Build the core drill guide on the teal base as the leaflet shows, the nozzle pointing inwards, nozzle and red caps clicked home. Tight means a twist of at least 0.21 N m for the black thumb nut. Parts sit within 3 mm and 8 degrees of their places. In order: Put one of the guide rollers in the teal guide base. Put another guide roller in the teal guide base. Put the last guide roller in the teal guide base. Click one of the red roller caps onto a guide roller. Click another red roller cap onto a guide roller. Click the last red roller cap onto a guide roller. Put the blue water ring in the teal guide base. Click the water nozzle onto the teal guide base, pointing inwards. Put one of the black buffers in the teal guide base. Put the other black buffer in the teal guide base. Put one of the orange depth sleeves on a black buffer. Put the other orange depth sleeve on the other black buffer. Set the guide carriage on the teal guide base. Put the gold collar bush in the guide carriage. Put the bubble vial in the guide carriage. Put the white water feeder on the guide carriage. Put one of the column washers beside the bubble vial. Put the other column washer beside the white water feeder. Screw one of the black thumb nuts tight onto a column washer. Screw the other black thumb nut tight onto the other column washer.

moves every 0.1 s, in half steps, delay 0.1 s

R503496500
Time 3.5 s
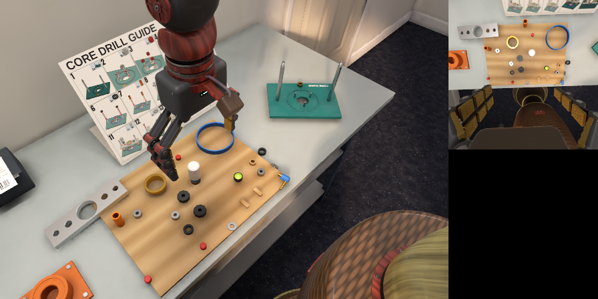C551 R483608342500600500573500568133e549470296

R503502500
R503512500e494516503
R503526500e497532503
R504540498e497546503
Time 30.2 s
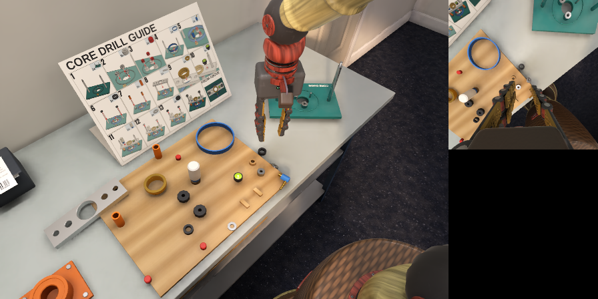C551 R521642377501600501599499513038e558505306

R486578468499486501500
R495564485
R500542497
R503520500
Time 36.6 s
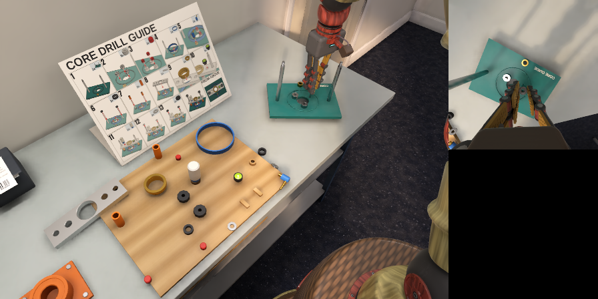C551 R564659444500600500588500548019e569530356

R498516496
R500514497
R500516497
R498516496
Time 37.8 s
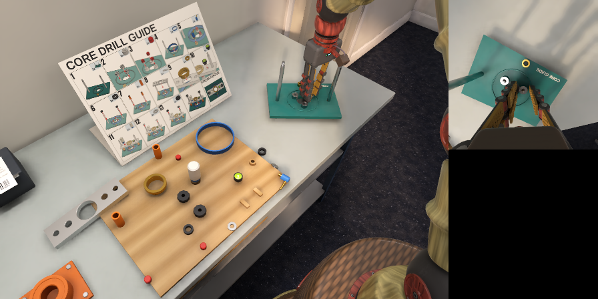C551 R564665444500600499588500548031e569533358

hold
R498476496
R494456489
R474442467
R453448439
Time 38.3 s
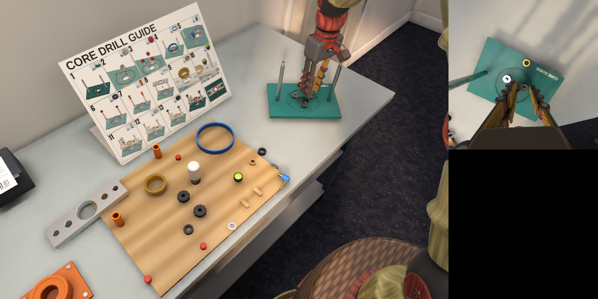C551 R560657440500600500588500548031e568529354

R440456421500504500500
R435466414500508500500
R431474413500508500500
R429478412497508500500
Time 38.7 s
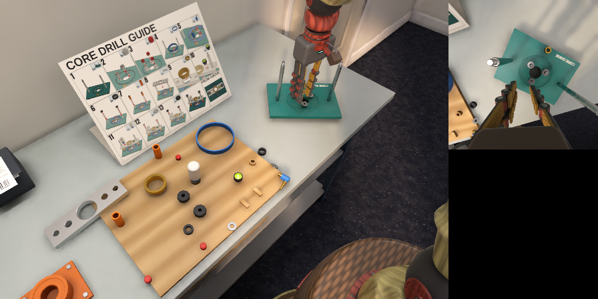C551 R547650423500600501590499544031e563519340

R431482410497508500500
R431482410499506501500
R431484410499506501500
R431486410
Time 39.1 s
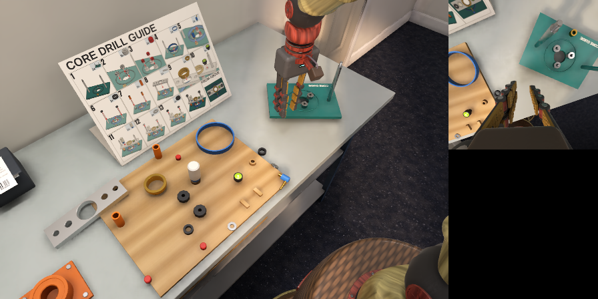C551 R534648407500600501592499540031e559513327

R429488412499504501500
R428488410
R429490409
R429492409
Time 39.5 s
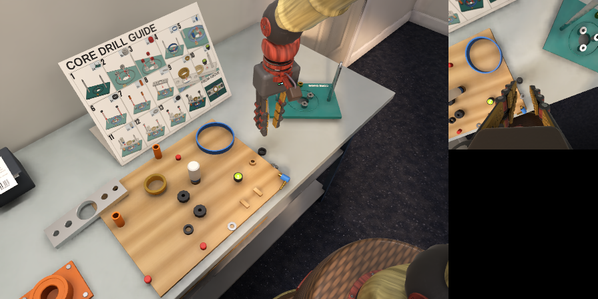C551 R518646386501600501592499538031e555509315

R431492410
R429492412499498501500
R429494412
R429496412499496501500
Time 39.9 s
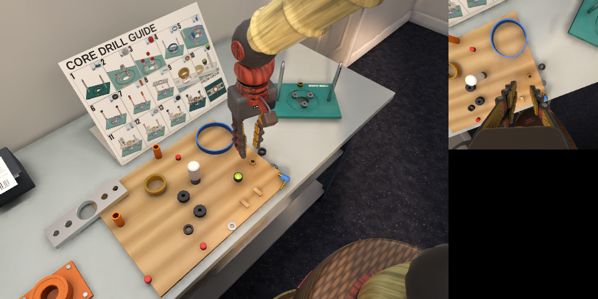C551 R503645368501600501592499539031e553506306

R431496413
R432496411497496503500
R432498411497496503500
R429500412499494501500
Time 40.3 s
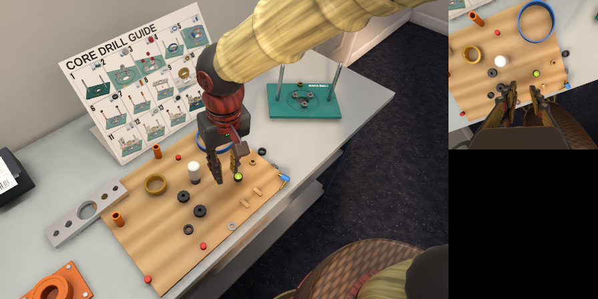C551 R491645352501600501591499541031e551506299

R428500413499494501500
R429502412
R431504413496496502500e461504488
R431506413496496502500e456506489
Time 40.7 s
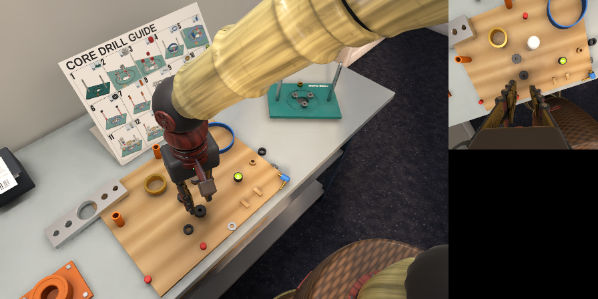C551 R474646331501600501589498545031e545506295

R430508414497496503500e454508487
R431510413497496503500e453512483
R431514413497494503500e447516483
R434520416499490501500e443520482
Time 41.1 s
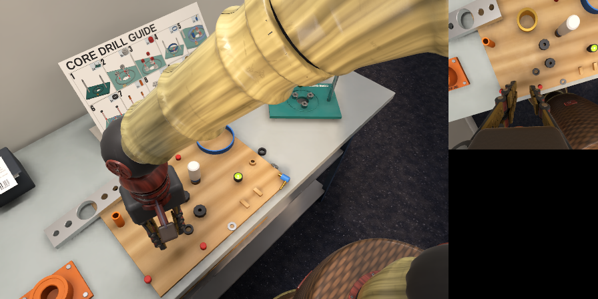C551 R462648315501600501588499547031e536508291

R441532428499486501500e439526486
R454540443497486503500e440528490
R475542468497492503500e452524499
R491536489e465520502
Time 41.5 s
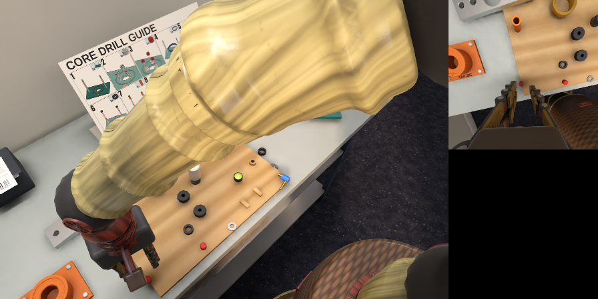C551 R452657303501600501584499554031e526512289

R500520500e477514504
Re489508503
hold
hold
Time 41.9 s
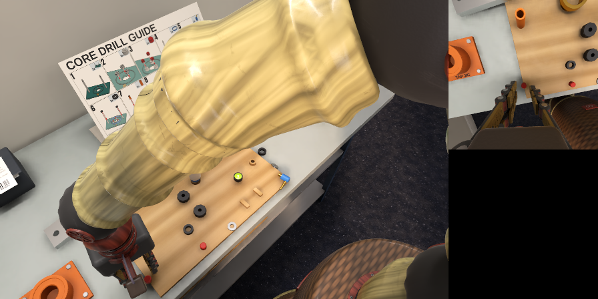C551 R452659303500600500584500554031e524513289

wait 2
R504498501
hold
R504498501
hold
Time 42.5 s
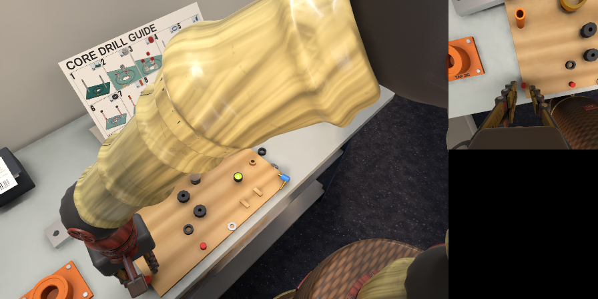C551 R452659303500600500584500554031e524513289

hold
R503508500
R504520501
R506526500499498499500
R503524500
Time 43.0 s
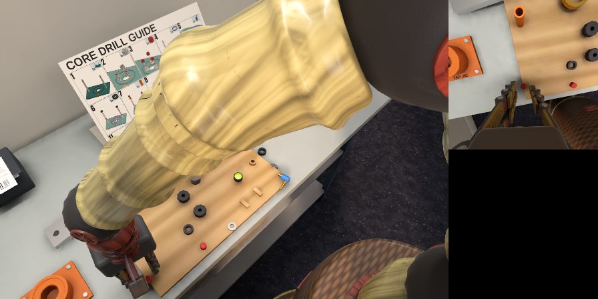C551 R452663304501600500584500555031e522515290

R503520500
R503516500
hold
hold
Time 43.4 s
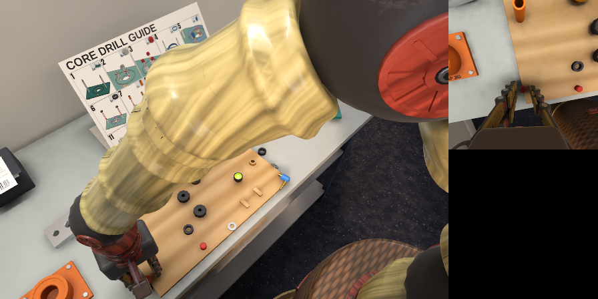C551 R452667304501600500584499555031e519517291

R503496500
R503498500500500503477
hold
R503496500500500500500
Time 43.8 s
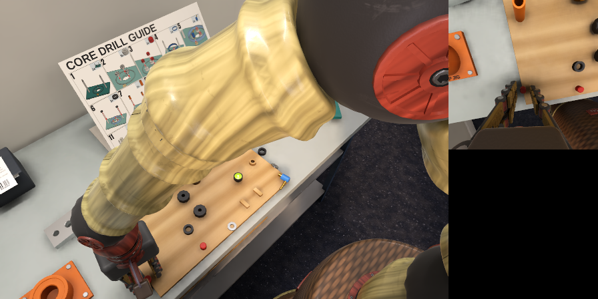C551 R452667304500600500584500555031e520517291

hold
hold
hold
hold
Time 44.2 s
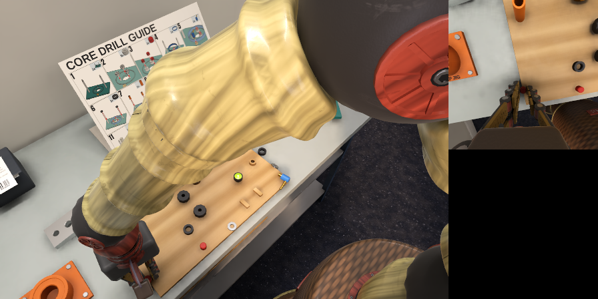C551 R452667304500600500584500555014e520517291

hold
hold
hold
R504476501
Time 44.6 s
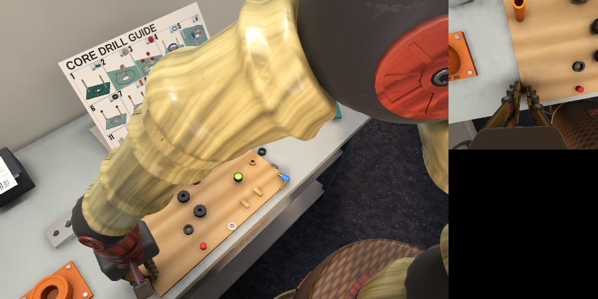C551 R452667304500600500584500555013e520517291

R509454508500502500500
R526442530500504500500
R550446555500506500500
R564454574
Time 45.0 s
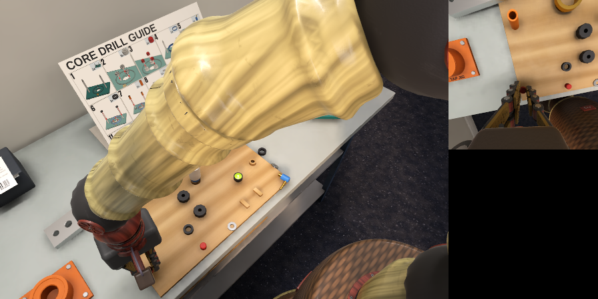C551 R459656311499600499585501552013e529512292

R569462581
R570472583
R572476584
R573478586503502497500
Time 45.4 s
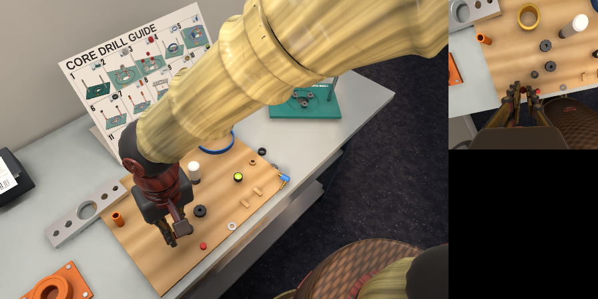C551 R473651329499600499585501552013e540508295

R575480587503504497500
R573482586501504499500
R573484586501504499500
R575486587501504499500
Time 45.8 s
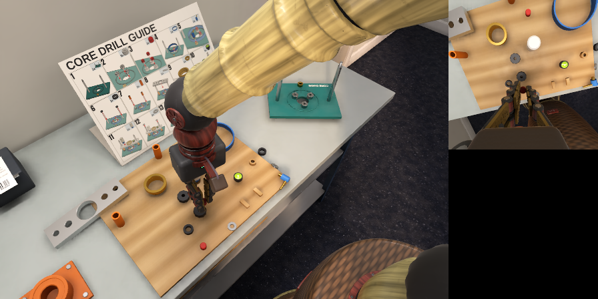C551 R487648347499600499587501550013e547506299

R573488588503504497500
R573490588503504497500
R575490587503504497500
R575490587
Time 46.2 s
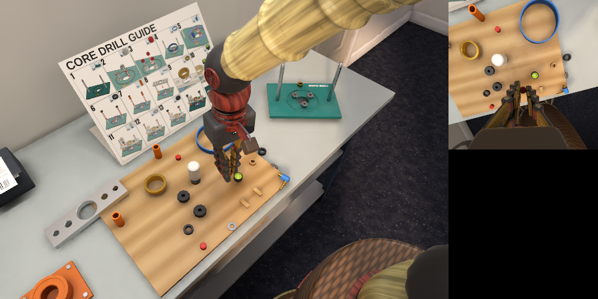C551 R500646362499600499588501547013e552506304

R573492588501502499500
R573494588501502499500
R573494588
R575494587
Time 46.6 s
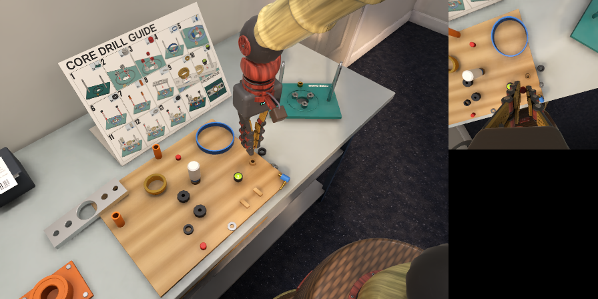C551 R515645381499600499589501546013e555507311

R575496587
R573498588
R573500588503498497500
R573502588503496497500
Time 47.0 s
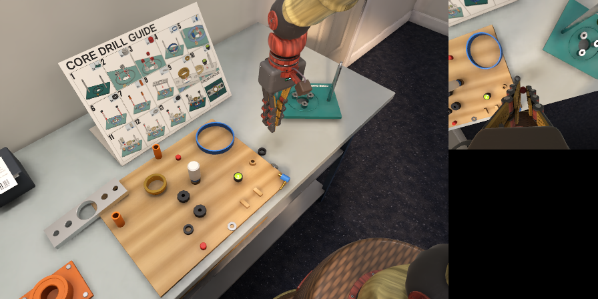C551 R532645401500600499588501547013e558510321

R573504588501494499500
R572506587501494499500
R572508587501494499500
R572512584
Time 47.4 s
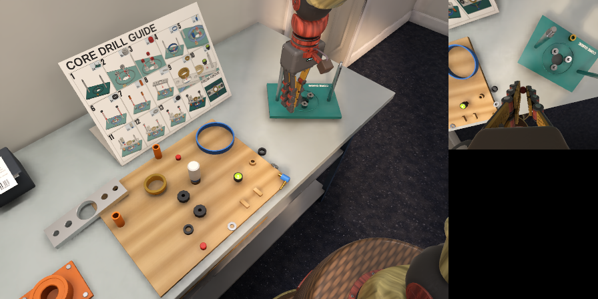C551 R546647419499600498586501550013e562515334

R569518581
R560532570503504497500
R544542555504506498500
R524542530
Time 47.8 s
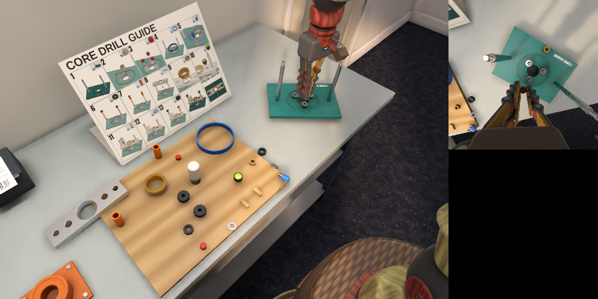C551 R557654433500600499588501548013e566523346

R509534508503502500500
R500520497
hold
R499498499
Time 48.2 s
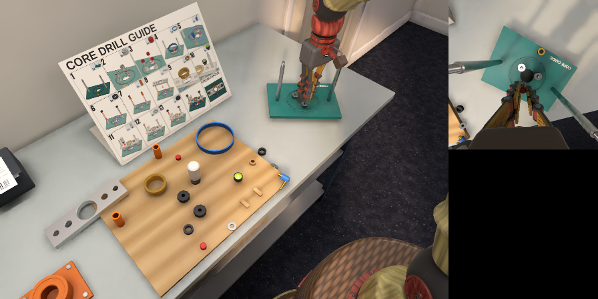C551 R558658433500600500588500548013e567525349

hold
hold
hold
R498496496
hold
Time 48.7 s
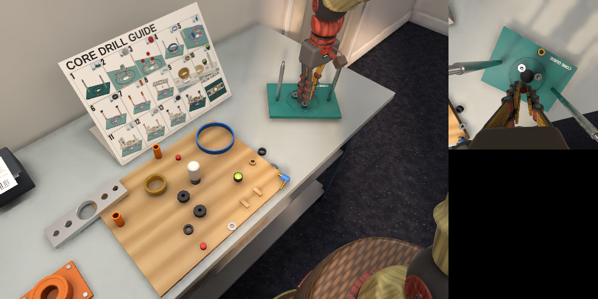C551 R558658434500600500588500548013e567525349

R498496496
hold
hold
R499504499
R499510499501500499500
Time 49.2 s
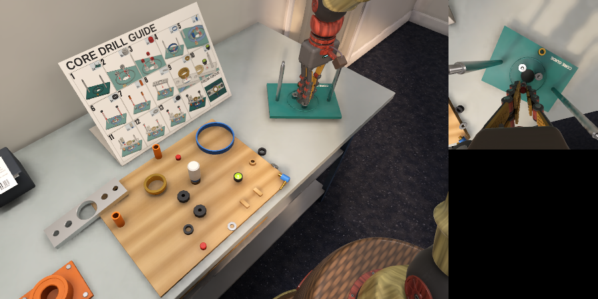C551 R557659433500600500588500548013e566526349

R499516499
R500514497
R500512497
R500510497501500501500
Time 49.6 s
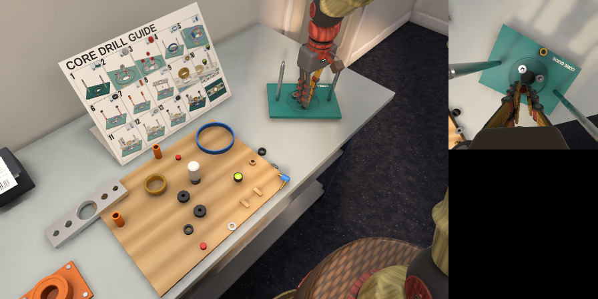C551 R557662434500600500588499548013e566527350

R500510497
R500514497
hold
hold
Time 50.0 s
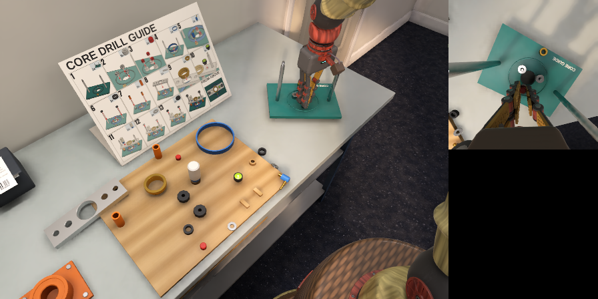C551 R557663434500600501588499548013e566528351

R500512497
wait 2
R500506497
R500500497
R498496496
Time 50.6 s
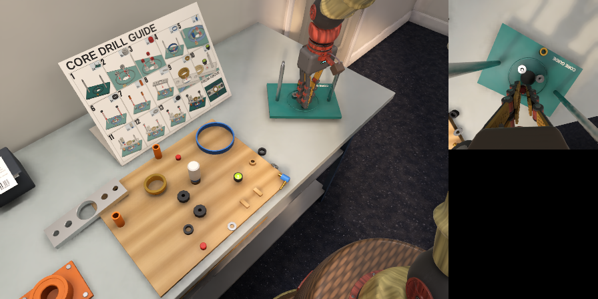C551 R557663434500600500588500548013e566528351

R498492496
R498490496
hold
hold
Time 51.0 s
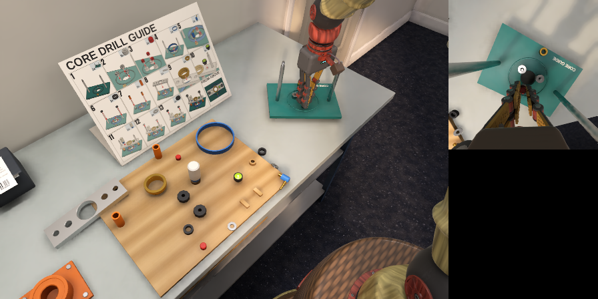C551 R557663434500600501588499548013e566527350

hold
hold
R500492497
R500494497500500500511
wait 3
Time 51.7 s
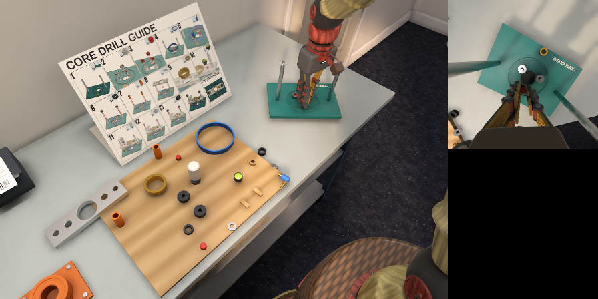C551 R557663434500600501588499548014e566527350

hold
hold
hold
hold
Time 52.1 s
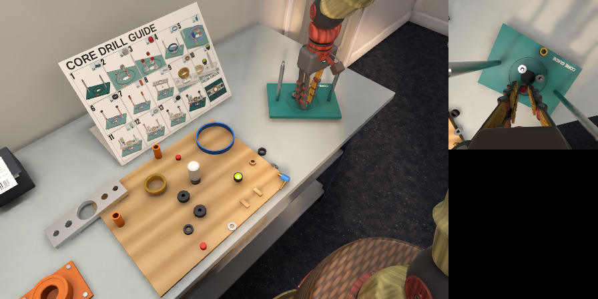C551 R557663434500600501588499548024e566527350

hold
R498474496
R494454489500500500507
R476440464500502500500
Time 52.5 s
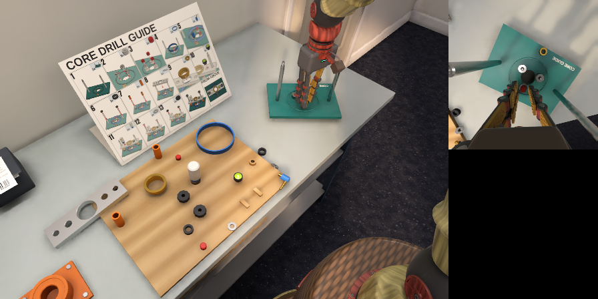C551 R557657432500600501588500548024e566525348

R458444433500506500500
R442452415500510500500
R438462408500514500500
R436474404499514501500
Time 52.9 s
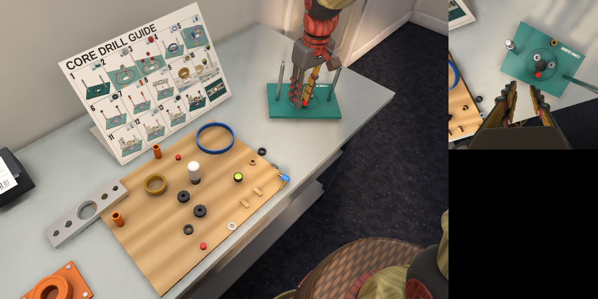C551 R547649418500600502591499542031e563516334

R436480404497512500500
R435482403497510500500
R435484403499510501500
R436488401499510501500
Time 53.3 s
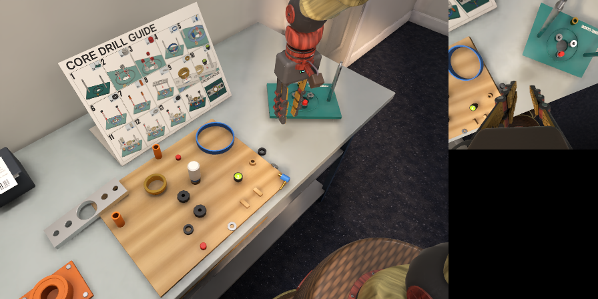C551 R532645396501600502594499534031e560510319

R436490401499508501500
R433492402496506502500
R433494402496504502500
R435496403499504501500
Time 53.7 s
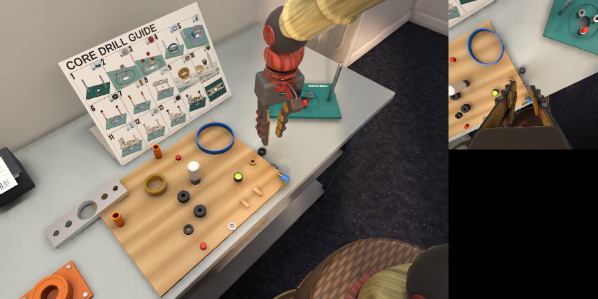C551 R518644376501600501595499530031e558506307

R436496404
R435498403497502503500
R435502403
R435506403
